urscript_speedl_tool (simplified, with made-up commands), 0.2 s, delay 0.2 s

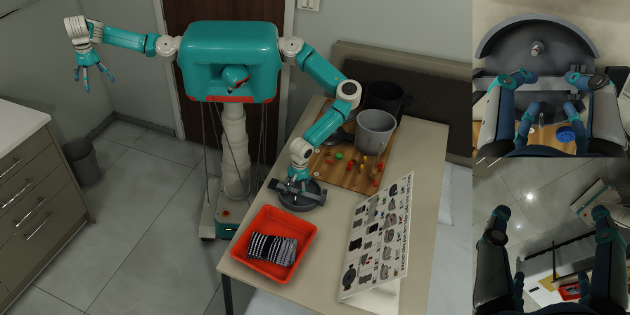R -578 790 1271, 0 100 0, 100 0 -10, 126, tips 0 -73 123, 72 0 123, 0 72 123, -72 0 123. L 208 1189 1045, -1 100 1, -94 -1 -34, 52, tips 0 33 123, 33 0 123, 0 -33 123, -35 0 123. Base. Camera 1239, -2 70 72, 100 3 0

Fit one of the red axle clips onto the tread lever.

right: speedl(in_tool([0.000, 0.000, 0.000, 0.00, 0.00, 0.00]), a=5)
right: rq_move(0)
right: set_thumb([0.000, 0.000, 0.000])
right: set_index([0.000, 0.000, 0.000])
right: set_middle([0.000, 0.000, 0.000])
right: set_ring([0.000, 0.000, 0.000])
left: speedl(in_tool([-0.027, -0.058, -0.120, 0.03, 0.03, 0.47]), a=5)
left: rq_move(169)
left: set_thumb([0.000, 0.000, 0.000])
left: set_index([0.000, 0.000, -0.005])
left: set_middle([0.000, 0.007, -0.004])
left: set_ring([0.013, 0.000, -0.002])
set_base([0.000, 0.000, 0.00])
